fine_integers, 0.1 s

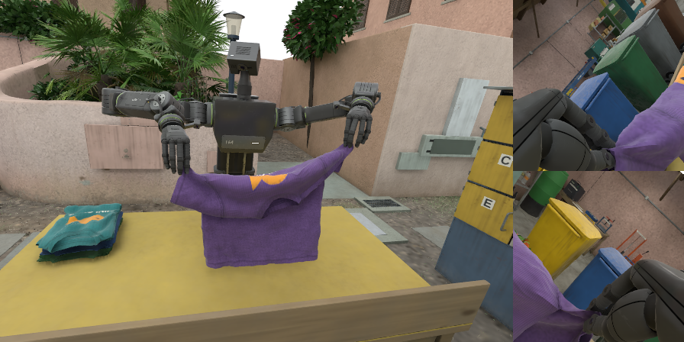R 611 -220 1120, 34 8 -94, 91 22 35, 0, tips 13 37 104, 18 45 106, 3 40 106, -11 38 102, -23 39 92. L 614 218 1198, 28 -20 -94, -76 56 -34, 0, tips 12 -32 105, 19 -42 105, 6 -42 106, -11 -38 102, -24 -40 91. Base. Camera 1217 -182 1329, -92 22 -32, 21 97 7
61056,-22004,112040,17873,22788,4048,0,1300,3658,10446,1829,4511,10622,312,3952,10641,-1057,3809,10232,-2324,3942,9171,61440,21784,119819,-13271,26283,-4637,0,1200,-3173,10488,1878,-4164,10531,641,-4249,10608,-1061,-3840,10170,-2351,-4020,9129,0,0,0

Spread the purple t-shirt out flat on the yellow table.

61818,-21917,114481,17578,22725,4361,0,1757,7177,8254,1597,2305,9449,489,2805,9913,-1055,3827,10229,-2338,4015,9169,61955,21843,122597,-13535,25872,-4997,0,1686,-6326,8839,1577,-2588,9741,410,-3296,10087,-1059,-3874,10167,-2343,-4017,9129,9,-16,0
